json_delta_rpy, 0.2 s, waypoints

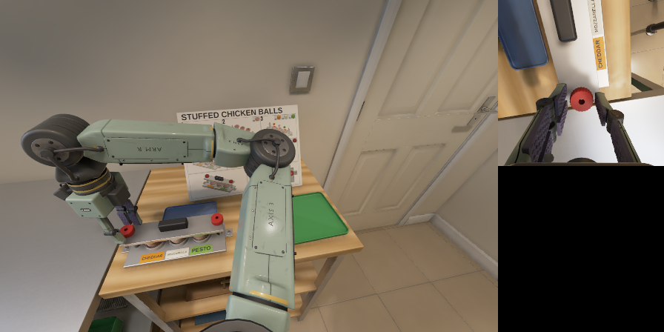R 548 245 88, 0 0 -100, -98 18 0, 39. Base. Camera 242 -15 475, 79 -13 -60, -17 -99 0

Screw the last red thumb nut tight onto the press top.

{"arm": {"position": {"x": 0.6, "y": -0.4, "z": 0.0}, "rotation": {"roll": 0.0, "pitch": 0.0, "yaw": 54.9}, "grip": 0.32}, "base": {"forward": 0.2, "left": -0.1, "turn_left": 0.0}}
